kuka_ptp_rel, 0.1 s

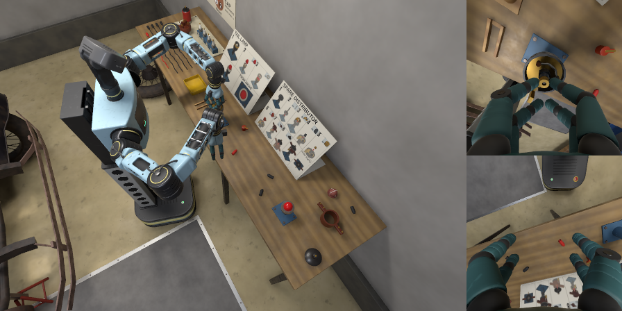R joints 125 53 -114 114 111 -86 -34, 423 -201 221, 0 0 -100, 0 100 0, 84, tips 19 -50 131, 19 50 131, -19 50 131, -19 -50 131. L joints 102 35 -101 98 106 -83 -162, 461 99 156, -9 -8 -99, 73 -68 -1, 13, tips 19 14 131, 19 -15 131, -19 -9 129, -19 9 129. Torso joints 727. Base. Camera 382 -799 1219, 10 48 -87, 98 -19 0

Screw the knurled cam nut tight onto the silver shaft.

R: GRIP(84.4)
L: PTP_REL {A1 0.79, A2 0.11, A3 -0.95, A4 0.33, A5 -0.39, A6 1.72, A7 11.68}
L: GRIP(23.8)
L: SET_thumb({thumb_x 0.0, thumb_y 1.9, thumb_z -0.9})
L: SET_index({index_x 0.0, index_y -1.8, index_z -0.9})
L: SET_middle({middle_x 0.0, middle_y -3.0, middle_z 1.0})
L: SET_ring({ring_x 0.0, ring_y 3.2, ring_z 1.0})
